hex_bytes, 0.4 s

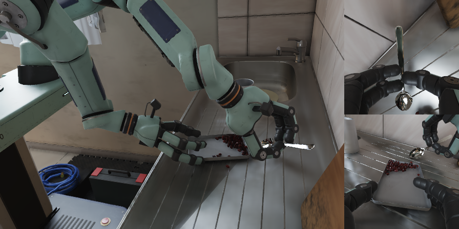R 21 442 655, 91 41 -1, 3 -10 -99, 86, tips 0 -60 176, 15 32 176, -15 65 178. L 223 399 552, 67 74 -1, -60 54 -59, 0, tips 0 11 159, 15 -11 161, -15 -8 160. Camera 469, -5 47 88, 99 11 0

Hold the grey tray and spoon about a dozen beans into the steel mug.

80380680080080080088E800800800800800800800800800801801800800800800FFF800800800800800800800800800
